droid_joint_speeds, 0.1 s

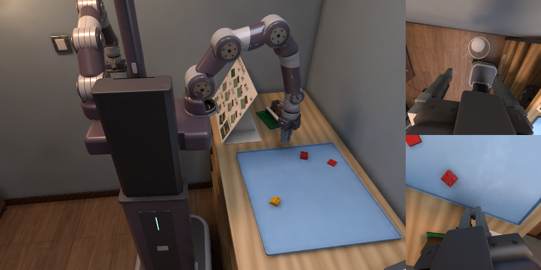R joints 84 36 29 98 1 17 56, 98 -548 91, 0 1 -100, -62 78 1, 14. L joints 5 29 22 90 0 38 -5, 477 225 197, 0 0 -100, 0 -100 0, 94. Torso joints 798. Base. Camera -866 -194 886, 79 0 -62, -2 -100 -4

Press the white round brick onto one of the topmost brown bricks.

[-0.46, 0.14, -0.16, -0.26, -0.03, 0.26, 1.22, 1.00, 0.00, 0.00, 0.00, 0.00, 0.00, 0.00, 0.00, 0.00, 0.000, 0.000, 0.000, 0.00]
